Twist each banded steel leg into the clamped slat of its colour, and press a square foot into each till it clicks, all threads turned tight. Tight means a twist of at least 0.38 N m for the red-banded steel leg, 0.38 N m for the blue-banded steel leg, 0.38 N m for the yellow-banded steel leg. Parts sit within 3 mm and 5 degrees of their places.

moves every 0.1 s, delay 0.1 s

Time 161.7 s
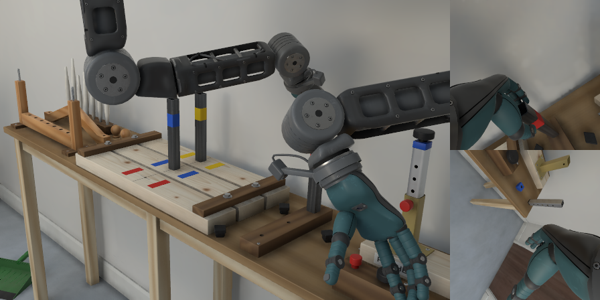C519 R547592387490564424589540523096t515488623i521606624m504606625r487607622e614528434 L554589529500600500427500432043t515482624i524424625m506424625r490460566e448546490

Lt500495500i500506500m500506500
Lt500489500i500512500m500512500
Lt500489500i500512500m500512500
Lt500489500i500512500m500512500
Lt500496500i500506500m500506500
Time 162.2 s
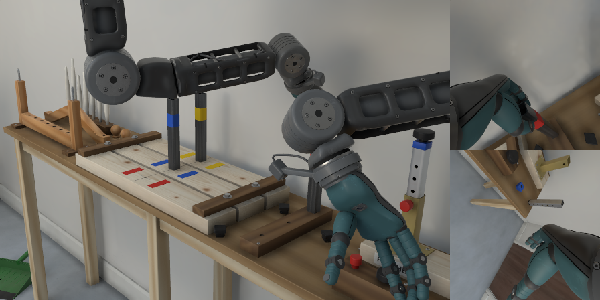C519 R547592387490564424589540523096t515488623i521606624m504606625r487607622e614528434 L554589529500600500427500432023t515473625i524435626m506435626r490460566e448546490

Lt500497499i500502499m500502499
Lt501488496i499504498m500504497r500499498
Lt502480493i499507497m500507496r500500497
Lt502480493i498508497m500508496
Lt502480494i498511497m499510496r500500497
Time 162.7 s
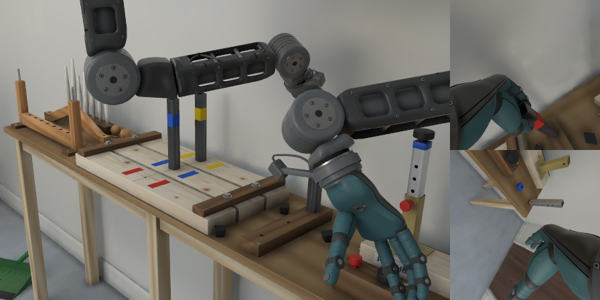C519 R547592387490564424589540523096t515488623i521606624m504606625r487607622e614528434 L554589529500600500427500432020t516471624i524436625m507436625r490460563e448546490

Lm499511496r500500497
Li499511497
Lm500510496r500499497
L500498500
L500491500
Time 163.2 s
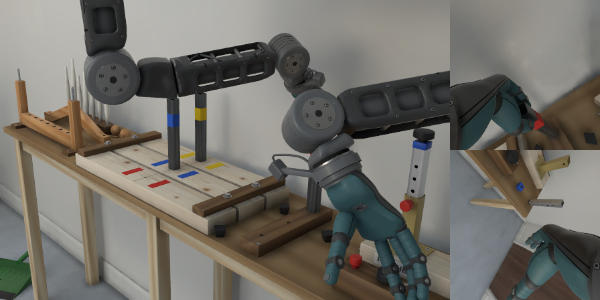C519 R547592387490564424589540523096t515488623i521606624m504606625r487607622e614528434 L554589529500600500427500432020t516472624i524437625m506437625r490459559e448546490

L500481501r500499498
L498471503
L494465507500499500500
L485467516499494500500r500499498
L478473525499489501500e492499514
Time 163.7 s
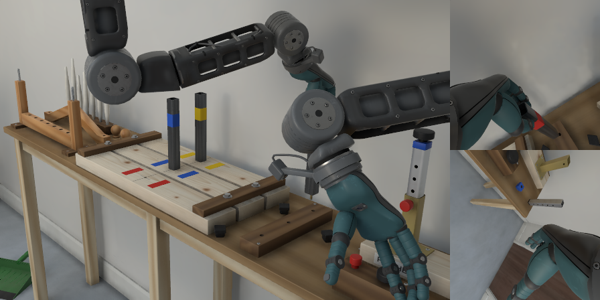C519 R547592387490564424589540523096t515488623i521606624m504606625r487607622e614528434 L551574532501600500429500429020t516472624i524437625m507437625r490458557e448546491

L472485529500485501500e486498519
L470494530501482500500e487499503
L467499523500481500500e488501487
L465500515500481500500e486501484
L461500509500482501500
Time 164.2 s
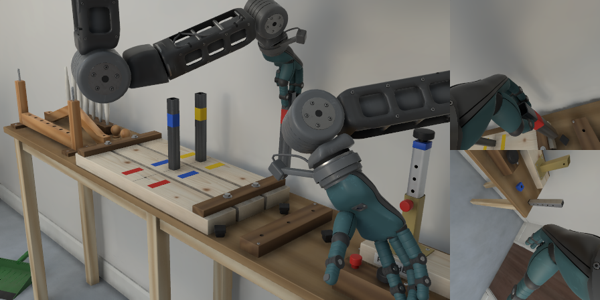C519 R547592387490564424589540523096t515488623i521606624m504606625r487607622e614528434 L534570545501600500455500410020t516472624i524437625m507437625r490457555e441546491

L458500505500482501500
L457500503500481500500
L457500503500481500500
L457500503500481501500
L457500503500481501500
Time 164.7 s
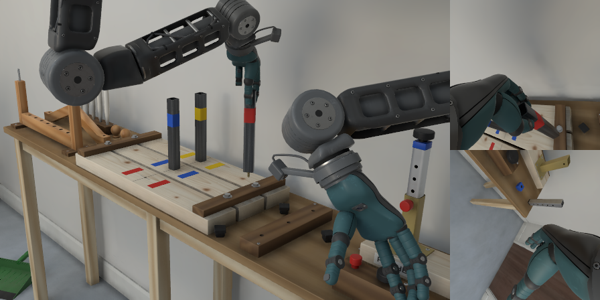C519 R547592387490564424589540523096t515488623i521606624m504606625r487607622e614528434 L511570547500600499489500401020t516472624i524437625m507437625r490457555e430545480

L457500503500482500500e481494484
L457500503500482501500e481493485
L457499503500481501500e485493484
L457500503500481501500
L457500503500481500500
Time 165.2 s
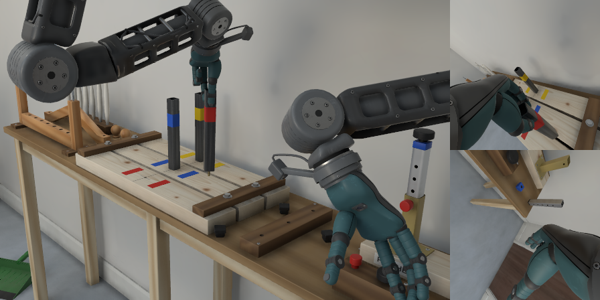C519 R547592387490564424589540523096t515488623i521606624m504606625r487607622e614528434 L487570548500600500523500403020t516472624i524437625m507437625r490457555e421541471

L457500505500481500500
L456501510500482501500
L457502517500482501500e495497497
L458505526500482501500e499501506
L460506534500484501500e504505513
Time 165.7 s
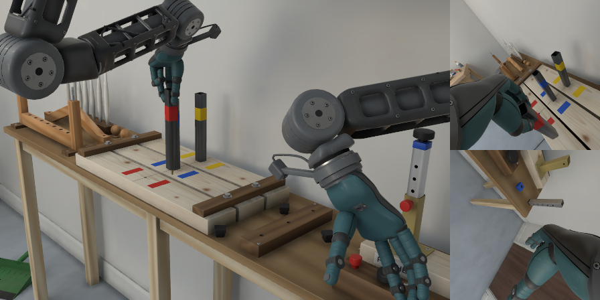C519 R547592387490564424589540523096t515488623i521606624m504606625r487607622e614528434 L464572555500600500555500416020t516472624i524437625m507437625r490457555e418539467

L464507537500486500500e506507517
L469508534500488500500e506506519
L476509526500492501500
L485509517500496501500
L493508508
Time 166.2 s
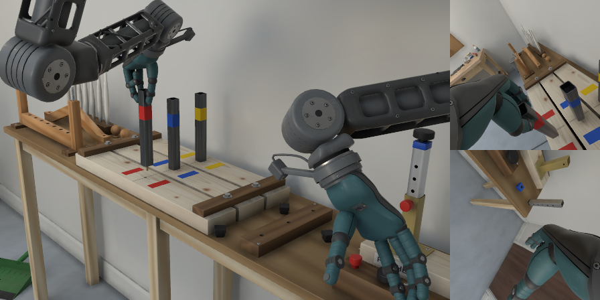C519 R547592387490564424589540523096t515488623i521606624m504606625r487607622e614528434 L449576571500600499569499428020t516472624i524437625m507437625r490457555e420541475

L498505503
L500503500501500500500
L500503500
hold
hold
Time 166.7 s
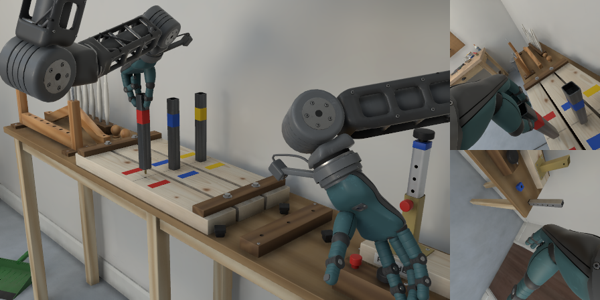C519 R547592387490564424589540523096t515488623i521606624m504606625r487607622e614528434 L448579571500600500570500428020t516472624i524437625m507437625r490457555e420541474

hold
hold
L500501501
L500502501
L500502502
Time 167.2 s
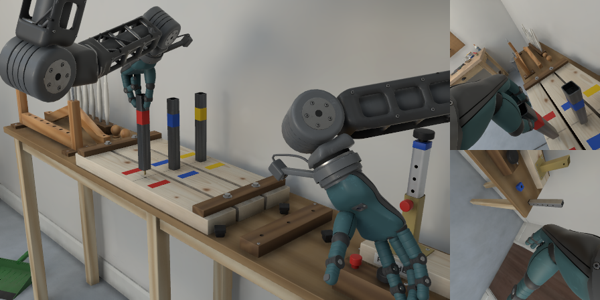C519 R547592387490564424589540523096t515488623i521606624m504606625r487607622e614528434 L448579572500600500570500428020t516472624i524437625m507437625r490457555e420541474

L500502502
L500502502
L500502501
L500503501
L500503500
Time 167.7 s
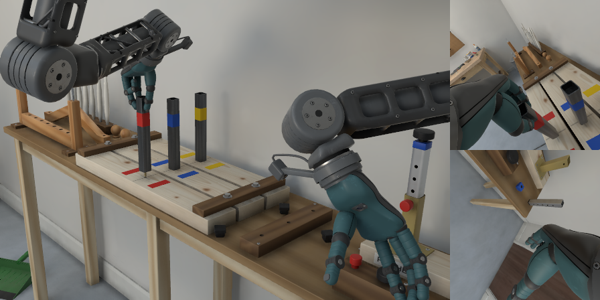C519 R547592387490564424589540523096t515488623i521606624m504606625r487607622e614528434 L448581572500600500570500428020t516472624i524437625m507437625r490457555e420541475

L500504500
L500504500
L500504500
L500499501
hold
